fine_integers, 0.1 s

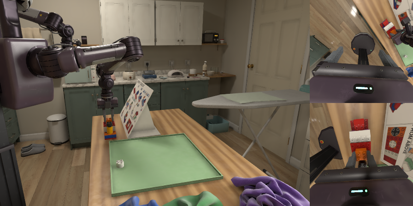R 402 -171 96, 0 0 -100, 71 -70 0, 30. L 370 66 370, 0 0 -100, 0 -100 0, 110. Base. Camera -440 -956 497, 84 48 -27, 49 -87 -1
40154,-17139,9576,-28966,-12111,2,3047,36963,6630,36971,-31402,0,24,11000,0,0,0

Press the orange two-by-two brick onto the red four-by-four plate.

40144,-17103,9004,-28964,-12115,10,2175,36992,6607,36960,-31407,-1,19,11000,-8,3,-1
